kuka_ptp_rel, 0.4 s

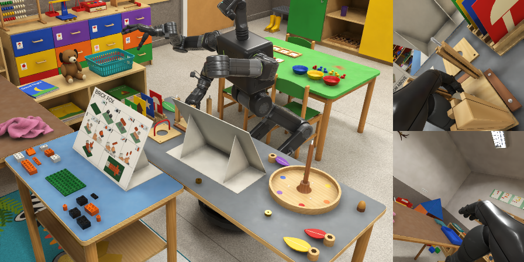R joints 40 68 -4 137 19 -77 56, 514 -381 1063, 73 -23 -64, 61 -19 77, 96, tips 15 -12 123, 21 106 124, 4 106 125, -13 107 122, -28 104 102. L joints 118 14 -116 134 64 -93 134, 370 65 794, -3 10 -99, -97 -25 0, 29, tips 13 -25 124, 24 -70 125, 6 -70 125, -10 -43 56, -22 -42 51. Torso joints 172. Base. Camera 1269 1744 1812, -41 -76 -51, -88 47 2

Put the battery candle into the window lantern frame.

R: PTP_REL {A1 0.07, A2 -0.03, A3 -0.06, A4 -0.02, A5 -0.01, A6 -0.01, A7 -0.02}
L: PTP_REL {A1 -0.10, A2 0.07, A3 -0.13, A4 -0.09, A5 -0.20, A6 0.08, A7 -0.08}
L: GRIP(29.6)
L: SET_thumb({thumb_x -4.5, thumb_y 37.4, thumb_z 14.1})
L: SET_index({index_x 2.7, index_y -18.3, index_z 5.1})
L: SET_middle({middle_x 1.0, middle_y -18.5, middle_z 6.9})
